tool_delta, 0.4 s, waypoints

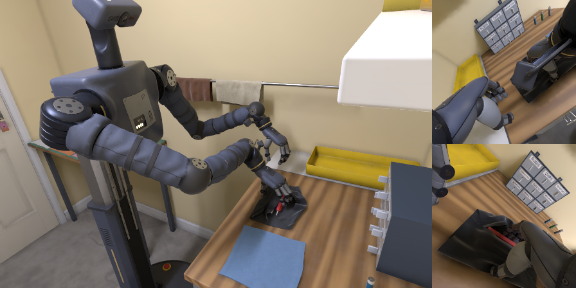R 173 617 777, 3 100 -2, 86 -3 -50, 77, tips 15 1 125, 21 93 126, 4 93 125, -12 91 122, -28 92 108. L 202 551 936, -6 99 -8, -81 0 59, 36, tips 15 -21 124, 21 -72 126, 4 -72 125, -13 -73 122, -28 -75 109. Base. Camera 768, -4 44 90, 100 8 0

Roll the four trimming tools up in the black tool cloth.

R500505501499500500478t500512500i500494501m500497500r500497500l500498501 L500500500500500500499t500499500i500500500m500499499r500500500l500500500
